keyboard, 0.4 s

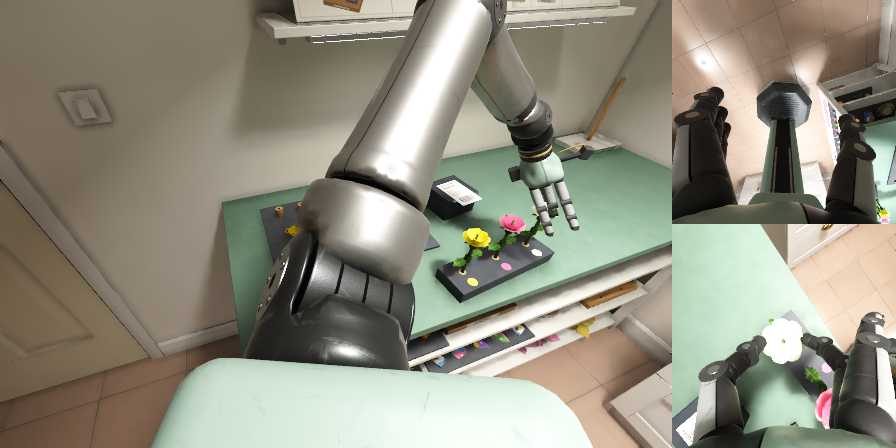R 503 439 578, 50 86 -9, -16 -1 -99, 39, tips 0 -30 145, 23 90 139, 0 27 147, -23 87 141. L -435 311 -89, 0 100 0, 7 0 100, 126, tips 0 76 145, 23 -74 147, 0 -74 147, -23 -74 147. Base. Head -86 41. Camera 605, 0 65 76, 100 0 0

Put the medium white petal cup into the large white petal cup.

R> z4 thumb 0 -6 1 index 0 -3 2 middle 0 8 2
